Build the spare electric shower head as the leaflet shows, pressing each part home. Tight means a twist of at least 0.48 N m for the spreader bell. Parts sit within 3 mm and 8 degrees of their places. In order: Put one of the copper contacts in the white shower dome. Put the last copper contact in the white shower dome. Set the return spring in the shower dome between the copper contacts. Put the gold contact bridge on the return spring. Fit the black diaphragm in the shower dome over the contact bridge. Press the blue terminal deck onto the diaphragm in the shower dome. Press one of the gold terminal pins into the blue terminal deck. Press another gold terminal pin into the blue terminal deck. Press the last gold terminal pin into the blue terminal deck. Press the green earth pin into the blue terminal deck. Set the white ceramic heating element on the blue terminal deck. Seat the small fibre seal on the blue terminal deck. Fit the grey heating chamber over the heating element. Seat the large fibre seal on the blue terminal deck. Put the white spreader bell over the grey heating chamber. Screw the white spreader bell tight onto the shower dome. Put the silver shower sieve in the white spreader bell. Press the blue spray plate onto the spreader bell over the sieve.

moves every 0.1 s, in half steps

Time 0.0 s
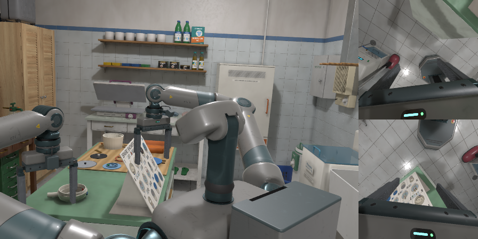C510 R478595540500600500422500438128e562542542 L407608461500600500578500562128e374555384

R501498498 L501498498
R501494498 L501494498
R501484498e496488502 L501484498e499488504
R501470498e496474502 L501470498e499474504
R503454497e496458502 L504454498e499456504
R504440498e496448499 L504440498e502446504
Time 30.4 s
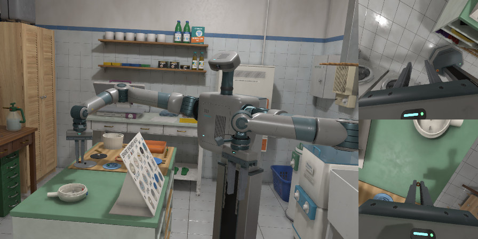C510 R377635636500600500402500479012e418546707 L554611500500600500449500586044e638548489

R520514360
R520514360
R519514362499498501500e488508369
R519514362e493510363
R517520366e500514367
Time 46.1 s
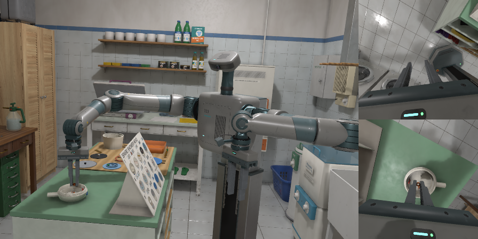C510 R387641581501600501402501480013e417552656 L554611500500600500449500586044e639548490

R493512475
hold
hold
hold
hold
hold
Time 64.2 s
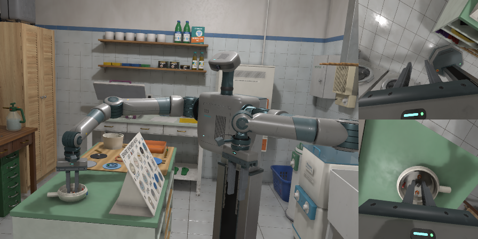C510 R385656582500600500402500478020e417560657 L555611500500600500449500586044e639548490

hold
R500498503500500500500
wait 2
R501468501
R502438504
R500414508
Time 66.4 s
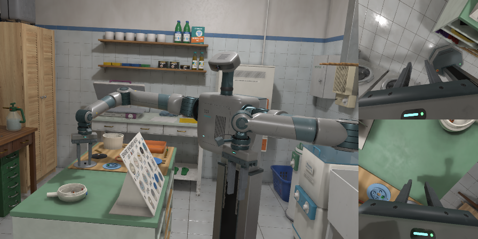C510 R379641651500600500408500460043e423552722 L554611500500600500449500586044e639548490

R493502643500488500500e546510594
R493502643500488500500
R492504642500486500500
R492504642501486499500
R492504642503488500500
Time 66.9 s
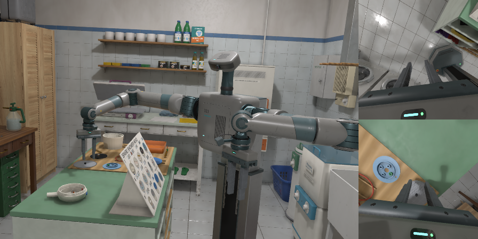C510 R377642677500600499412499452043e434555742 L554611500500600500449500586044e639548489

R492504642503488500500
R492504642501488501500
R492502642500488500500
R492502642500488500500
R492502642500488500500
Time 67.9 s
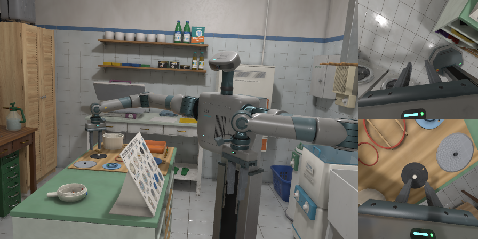C510 R373644738500600499422500437043e453561763 L554611500500600500449500586044e638548489

R493510638501490501500
R495518618501492501500
R497524592503494500500
R498518555
R498510528
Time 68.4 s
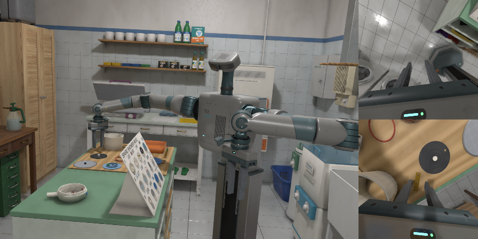C510 R371648759500600499426500433043e454562763 L554610500500600500449500586044e638548489

hold
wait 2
R503496500
hold
hold
R506496497
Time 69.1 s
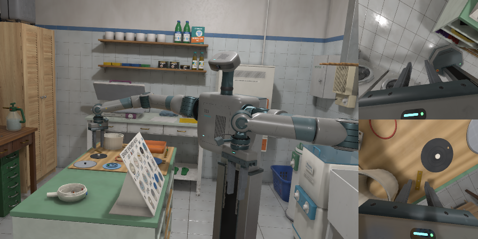C510 R371649762500600500426500433043e454562763 L554611500500600500449500586044e638548489

R504494496
hold
hold
hold
R503516500499500501487
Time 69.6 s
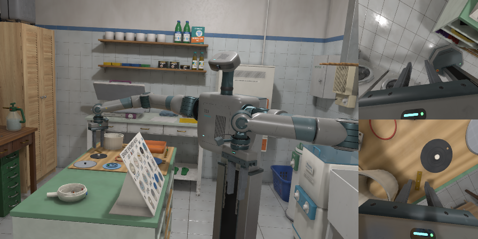C510 R371648761500600500426500433042e454562763 L554611500500600500449500586044e638548489

R503534500
R504542501
R503536500
R503522500
R503510500
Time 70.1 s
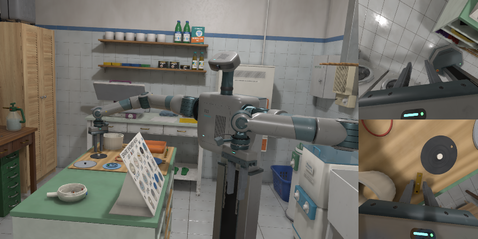C510 R371656761500600499426500433030e453562762 L554611500500600500449500586044e638548489

hold
hold
hold
R503500500500500500470
hold
hold
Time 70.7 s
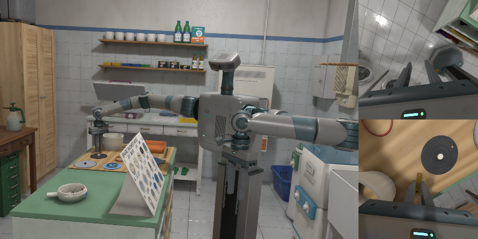C510 R371656761500600500426500433017e452562762 L554611500500600500449500586044e638548489

hold
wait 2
R501476493
R503456481500502500500
R505446447500504500500
R509450413500508500500
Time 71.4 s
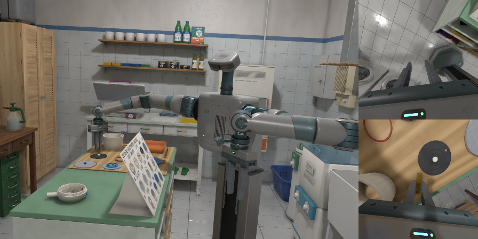C510 R371651758500600500425500434017e454562763 L554611500500600500449500586044e638548489

R511462382500508500500
R513474365500510500500
R513482359499510499500
R514486358499510499500
R514486358499512499500
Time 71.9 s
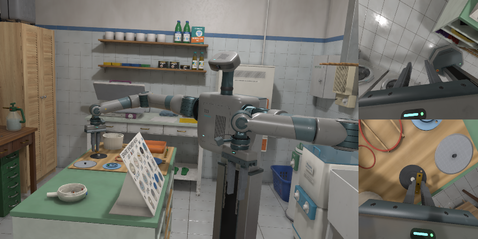C510 R373646729500600500420500439017e451561761 L554611500500600500449500586044e638548489

R515486356499512499500
R515486356499512501500
R514486358499512501500
R514488358499512501500e448482444 Le497500500
R513488357499512499500e444480434
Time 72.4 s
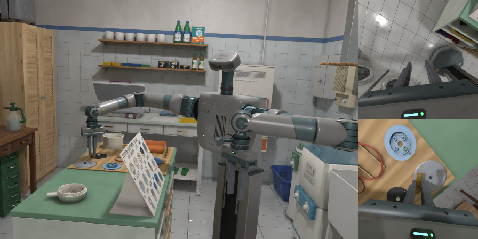C510 R376644703500600500416500446017e443559753 L554611500500600500449500586044e638548489

R513486357499512499500e440476426
R514486358499512499500e442476422
R514486358500512500500
R514486358499512501500
R514486358499512501500
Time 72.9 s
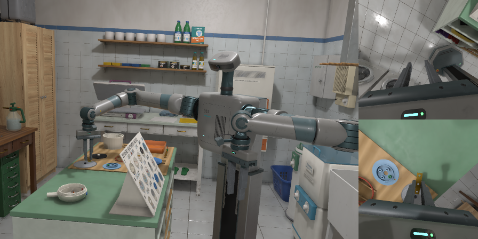C510 R378641671500600500411500454017e431554738 L554611500500600500449500586044e638548489

R514488358499512501500
R514488358499512499500
R514488358499514499500e452482387
R511488358500514500500e457480384
R511486358499512501500e461480380
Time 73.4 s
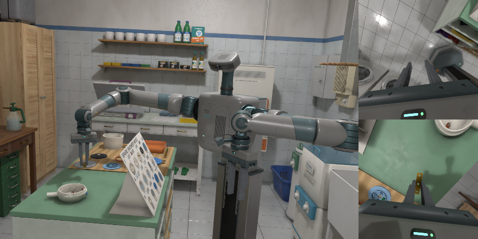C510 R380639642500600500407500463017e421551717 L554611500500600500449500586044e638548489

R514486358499512501500
R514488358499512501500
R514488358499512501500
R514488358500510500500
R514488358499510501500
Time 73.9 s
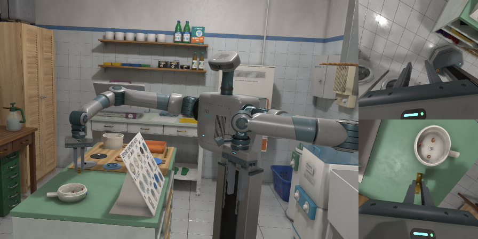C510 R383637613500600500405500470017e415548692 L554611500500600500449500586044e639548489

R513490359499510501500
R513498359499510501500
R512510366499510501500
R510528392499508501500e511524382
R508542426499506501500e511526412
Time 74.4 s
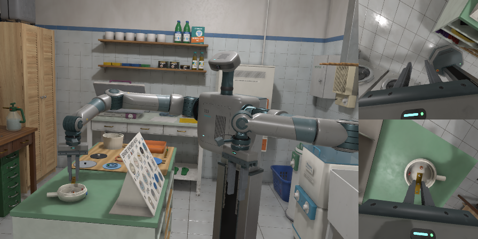C510 R385639586500600501403500477017e416551665 L554611500500600500449500586044e639548489

R504534460
hold
hold
R500500503
hold
hold
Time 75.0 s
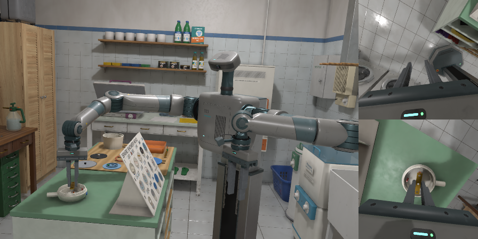C510 R385643583500600500402500478017e416553659 L555611500500600500449500586044e639548490

hold
hold
R500498506
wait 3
R500500503
hold
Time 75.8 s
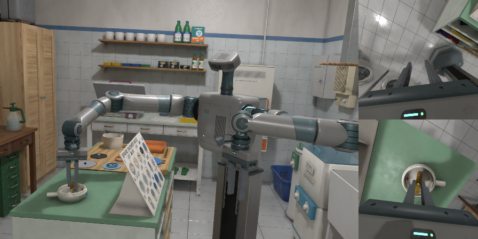C510 R385643583500600500402500478017e416553660 L554611500500600500449500586044e639548489

hold
R499516501
R497532503
R497542503
R499538501
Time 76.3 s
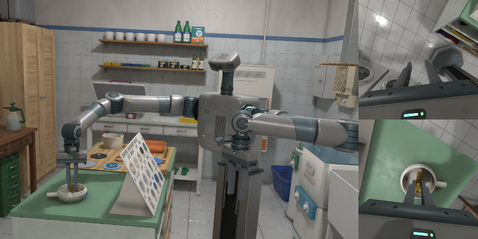C510 R384647583500600500402500478017e416555659 L555611500500600500449500586044e639548489

R500528503
R501520501
R501516501
R501514501
hold
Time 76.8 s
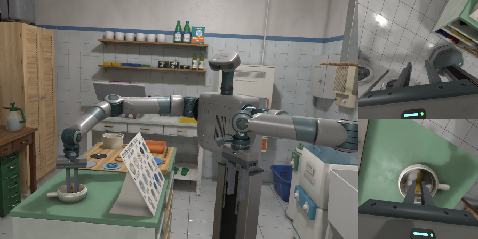C510 R384653583500600500402500478017e417558658 L555611500500600500449500586044e639548489

R500504503
hold
hold
R500502503500500500510
R500502503500500500507
hold
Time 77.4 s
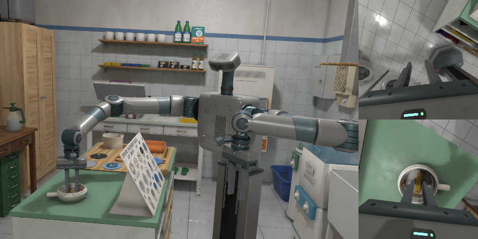C510 R384653583500600500402500478024e417559658 L555611500500600500449500586044e639548489

hold
hold
hold
hold
R501466501
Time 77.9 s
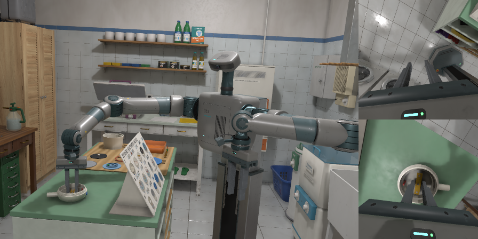C510 R384653583500600500402500478024e417559658 L555611500500600500449500586044e639548489

R502438504
R502420518500504500500
R500426541500508500540
R497444577499514499540
R496464611499518499540
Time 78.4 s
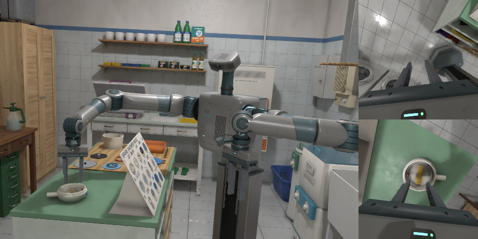C510 R384640590499600499402499483064e415551665 L555611500500600500449500586044e639548490

R495484635501522499540
R494494645501524499532e499486627
R497500647501526499500e505488624
R497500647501528499500
R497500647501530499500
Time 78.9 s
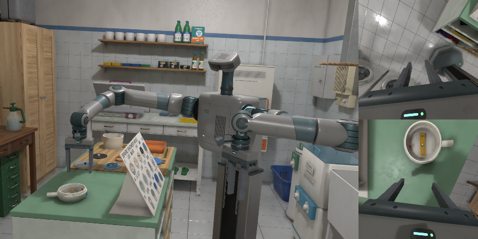C510 R383639619499600500400499500096e415548692 L554611500500600500449500586044e639548490

R496500646500530500500
R497502647499530499500
R497502647501530499500
R497500647501530499500
R496500646501530499500
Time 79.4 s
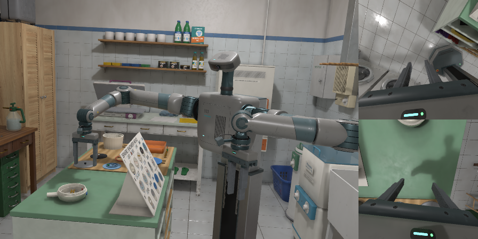C510 R381640649500600500402500521096e422550718 L554611500500600500449500586044e639548489

R496500646500530500500
R496500646500532500500
R497500647500532500500
R497502647501530499500
R497502647501530499500
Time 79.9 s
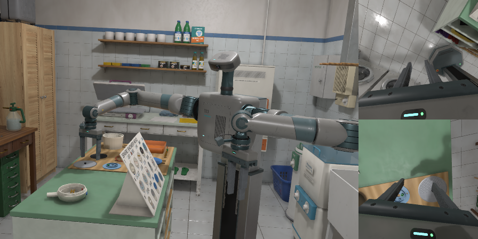C510 R380640678500600499409500542096e433555741 L554611500500600500449500586044e638548489

R496502646501530499500
R496500646501530501500
R496500646501530501500
R497500647501528501500
R499500646501528499500
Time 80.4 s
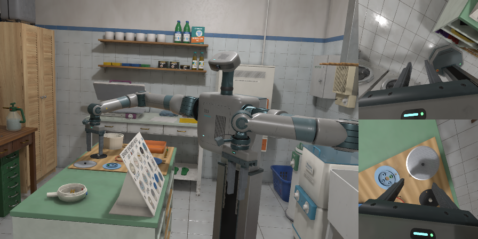C510 R379641708500600499420500560096e446559757 L554611500500600500449500586044e638548489

R496502646501526499500e556522546
R497506642501524499500e548522539
R498516623501520501500e539522531
R500522595501516501500
R500520559501510501500
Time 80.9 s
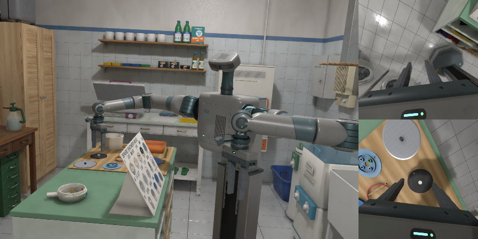C510 R378644733500600499430501571096e456563765 L554610500500600500449500586044e638548489

hold
R502502510
hold
hold
hold
hold
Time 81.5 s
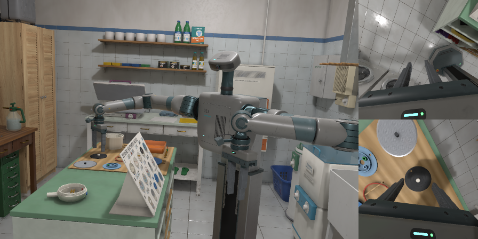C510 R378645735500600500431500572096e457564766 L554611500500600500449500586044e638548489

hold
R503498497
hold
hold
hold
hold
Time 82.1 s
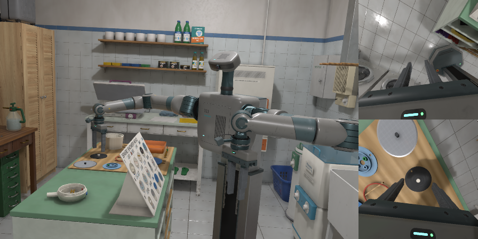C510 R378645735500600500431500572096e457564765 L554611500500600500449500586044e638548489

R503500500500526500460
R503508500500546500460
R503528500500548500460
R503546500500534500471
R501550501
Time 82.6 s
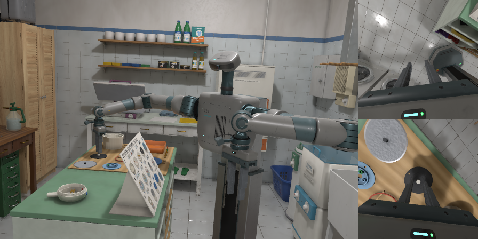C510 R378649735500600500449500586034e456563765 L554611500500600500449500586044e638548489

R500542500
R501526501
hold
hold
R504498501500500500466
hold
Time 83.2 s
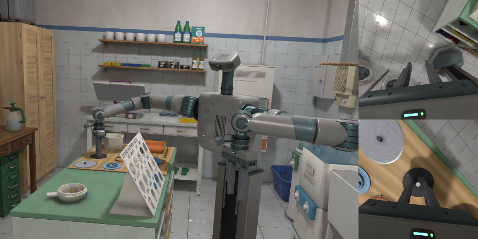C510 R378654735500600500451500587034e455563764 L554611500500600500449500586044e638548489

R503498500
hold
hold
hold
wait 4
R502474491501498501500
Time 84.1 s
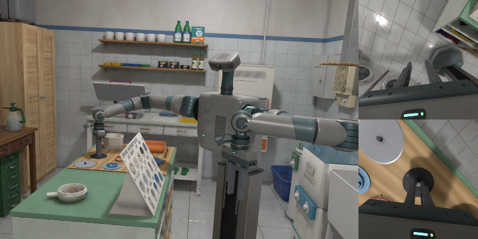C510 R378654735500600500451500587014e454563764 L554611500500600500449500586044e638548489

R502454480501492501500
R502444448500482500500
R504452414500472500500
R502464382500464500500
R502476365500458500500
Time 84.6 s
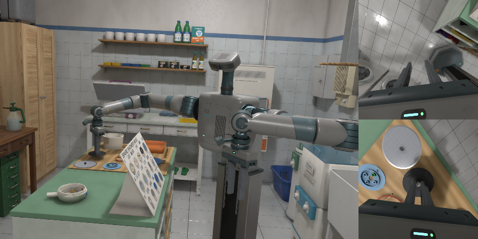C510 R378646721500600500438499578014e452562762 L554611500500600500449500586044e638548489

R501482360499454499500
R503486358499450499500
R503488358497450500500
R504488357499448501500e435472426 Le497500500
R504488357499448501500
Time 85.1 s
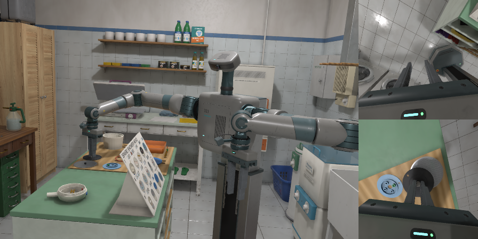C510 R378644692500600500415500552014e440558750 L554611500500600500449500586044e638548489

R503486358500446500500
R503486358500446500500
R503488358499446499500
R503488358499444499500e442476395
R503488358497444500500e445476389
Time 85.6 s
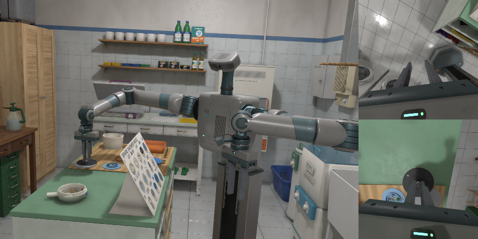C510 R378642666500600500402500520014e427552731 L554611500500600500449500586044e638548489

R503486358499444501500
R503486358499446501500
R503488358499446501500
R503488358499446501500
R503488358499448501500
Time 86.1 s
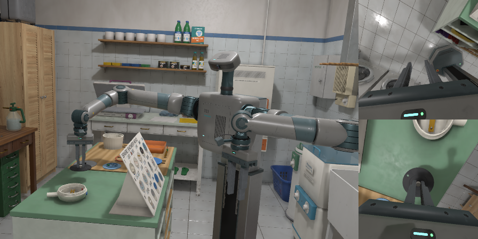C510 R378639634500600500403500478014e418549708 L554611500500600500449500586044e638548489

R503488358500448500500
R503488358500450500500e482496363
R503490358500450500500
R503490358499452501500
R503494361499456501500
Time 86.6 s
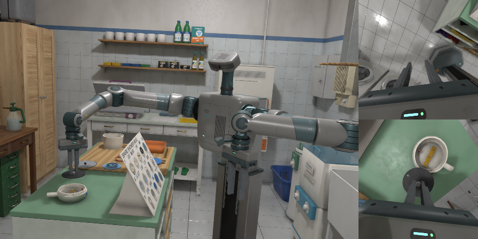C510 R378638608500600501415501448014e415548681 L554611500500600500449500586044e639548489

R504504381497462500500
R502514407499470501500
R501514443
hold
R500502494
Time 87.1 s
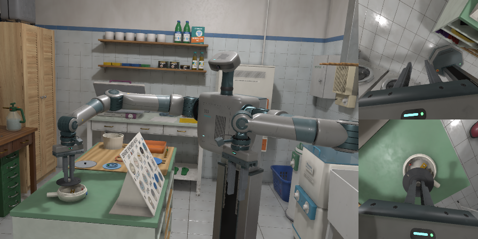C510 R378640589500600500426500433014e416551664 L554611500500600500449500586044e639548489

hold
hold
hold
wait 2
R500498506
hold
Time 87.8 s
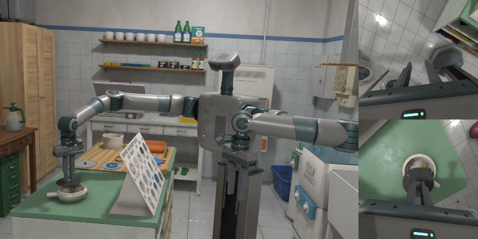C510 R378640589500600500426500433014e416552664 L554611500500600500449500586044e639548489

hold
hold
hold
R514506488499498499500
R527512473
R535520465500496500500
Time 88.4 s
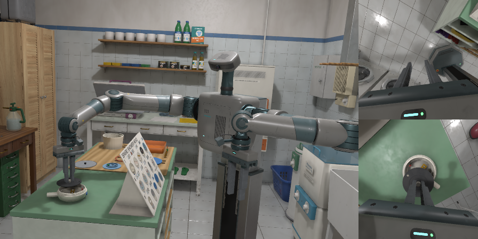C510 R380641588500600500427500432014e416552663 L554611500500600500449500586044e639548489

R534520466
R525520476
R515518489
R506516500
R502514504
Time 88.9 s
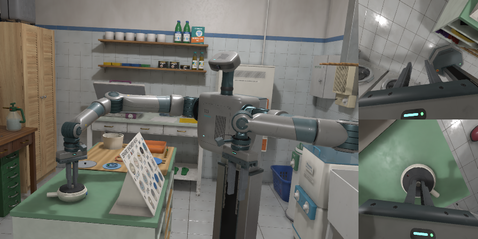C510 R384645583500600500428500431014e416554659 L555611500500600500449500586044e639548489

hold
hold
R501500501
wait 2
R500504503
R500510503
